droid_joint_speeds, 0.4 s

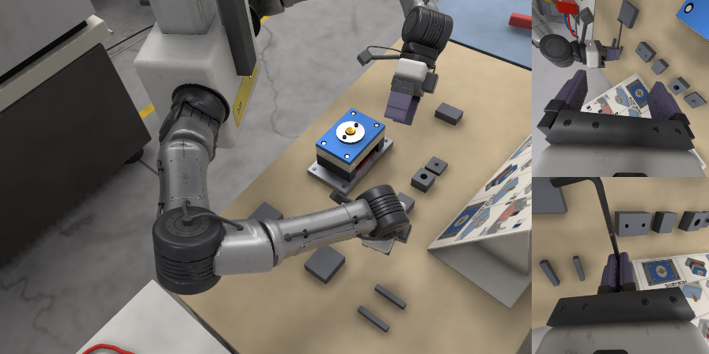R joints -41 118 32 112 120 -57 47, 464 -340 103, 7 31 -95, 26 91 32, 4. L joints 100 13 -85 90 125 -53 57, 468 -150 246, -20 -74 -64, 16 62 -77, 94. Torso joints 242. Base. Camera 459 -827 967, -25 55 -80, 96 22 -15

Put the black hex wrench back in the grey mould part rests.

[-0.24, 0.08, 0.06, -0.15, -0.35, -0.16, -1.55, 0.95, 0.00, 0.00, 0.00, 0.00, 0.00, 0.00, 0.00, 0.00, 0.000, 0.000, 0.000, 0.000]
